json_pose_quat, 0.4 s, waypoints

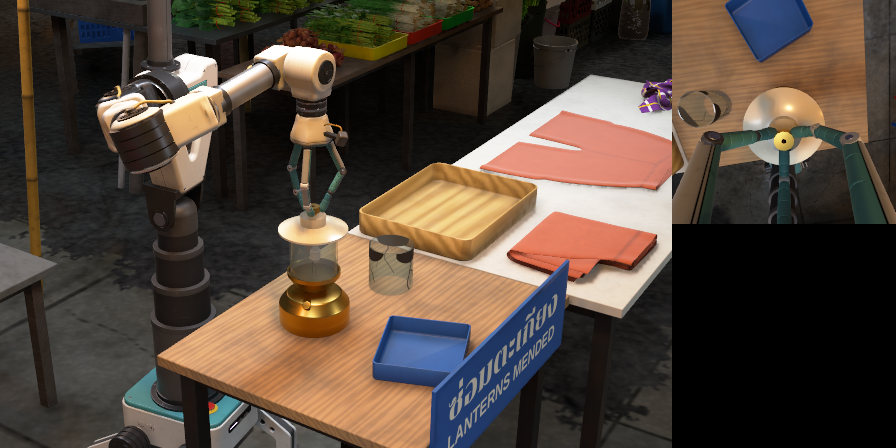R 449 -162 264, 0 0 -100, -75 -66 0, 22, tips 0 -18 198, 16 8 198, -15 9 198. Base. Camera 1296 -1847 1092, -39 82 -42, 90 43 0
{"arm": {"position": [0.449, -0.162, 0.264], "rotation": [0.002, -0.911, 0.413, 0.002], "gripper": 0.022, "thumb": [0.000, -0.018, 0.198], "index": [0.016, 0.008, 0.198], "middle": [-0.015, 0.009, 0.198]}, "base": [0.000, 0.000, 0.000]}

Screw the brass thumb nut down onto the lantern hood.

{"arm": {"position": [0.450, -0.162, 0.264], "rotation": [0.001, -0.595, 0.803, 0.001], "gripper": 0.007, "thumb": [0.000, -0.007, 0.195], "index": [0.001, 0.002, 0.193], "middle": [-0.001, -0.001, 0.194]}}
